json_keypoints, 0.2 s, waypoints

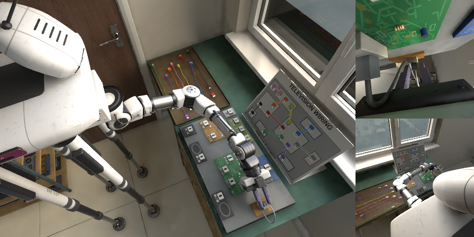R 675 -507 65, -1 -85 -52, 100 -1 0, 25. Base. Camera 377 -591 1006, 11 54 -83, 93 -36 -11
{"arm": {"points": [676.2, -404.5, 127.0, 652.7, -506.8, 64.6, 697.6, -507.3, 64.7]}, "base": [0.0, 0.0, 0.000]}

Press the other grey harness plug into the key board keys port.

{"arm": {"points": [676.0, -404.8, 124.1, 651.3, -507.7, 62.8, 698.3, -508.2, 62.8]}}
